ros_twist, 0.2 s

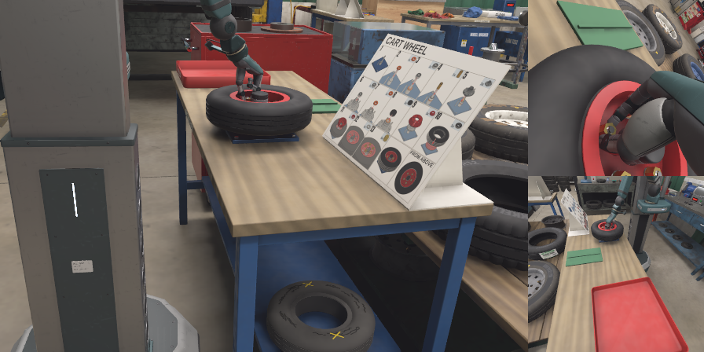R 275 -438 898, -5 6 -100, 44 -89 -8, 6, tips 16 32 124, 16 60 125, 6 45 63. Base. Camera -1189 -235 1261, 91 -16 -39, -16 -99 5

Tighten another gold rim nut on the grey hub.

twist: {linear: {x: 0.000, y: 0.000, z: 0.000}, angular: {x: 0.00, y: 0.00, z: 0.00}}
gripper: {position: 0.000}
thumb: {thumb_x: 0.003, thumb_y: -0.043, thumb_z: 0.007}
index: {index_x: -0.005, index_y: 0.039, index_z: 0.011}
middle: {middle_x: 0.000, middle_y: 0.000, middle_z: 0.007}
cmd_vel: {linear: {x: 0.000, y: 0.000}, angular: {z: 0.00}}
